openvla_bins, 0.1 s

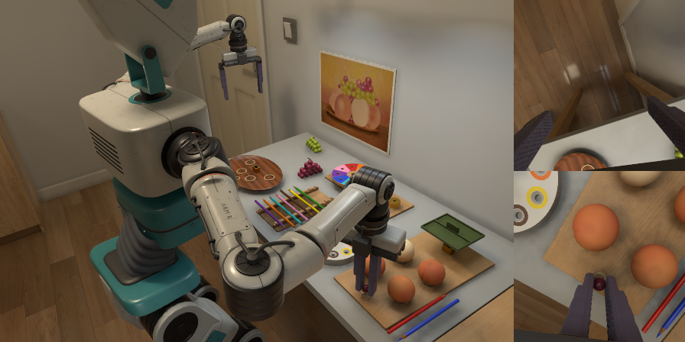R 235 248 852, 9 86 50, 79 24 -56, 16. L -52 -305 1545, 9 86 50, 94 -24 24, 128. Base. Camera 702, -9 -86 -50

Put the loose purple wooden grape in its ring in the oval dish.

126 113 123 128 128 128 15 128 128 128 128 128 128 255 128 128 128
